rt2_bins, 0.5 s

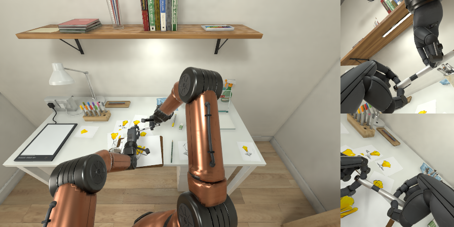R 502 -354 156, 6 31 -95, 84 -53 -12, 0, tips 13 29 91, 16 45 92, 5 38 53, -9 37 47. L 539 -294 159, 48 -69 -54, -57 22 -79, 2, tips 12 -27 92, 16 -44 91, 5 -38 52, -8 -36 47. Camera 39 -59 769, 52 -52 -68, -71 -71 0

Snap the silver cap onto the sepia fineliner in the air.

0 131 136 127 128 128 128 254 128 128 128 128 128 128 128 128 128 128 128 128 128 128 128 128 128 128 255 129 127 128 128 128 128 128 128 128 128 128 128
